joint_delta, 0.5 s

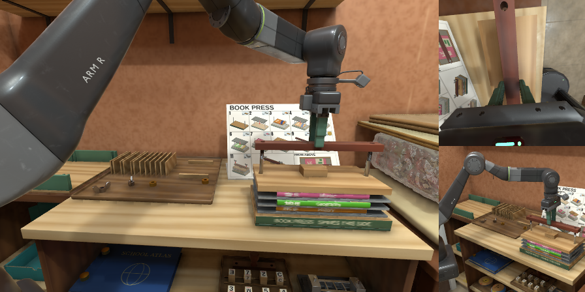R joints 17 50 47 0 83 -134, 664 -250 995, 0 0 -100, -89 -46 0, 31. Torso joints 412. Base. Camera 73 -326 1118, 83 51 -24, 52 -85 0

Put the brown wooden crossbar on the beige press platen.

R500502507500490500469 B500500500
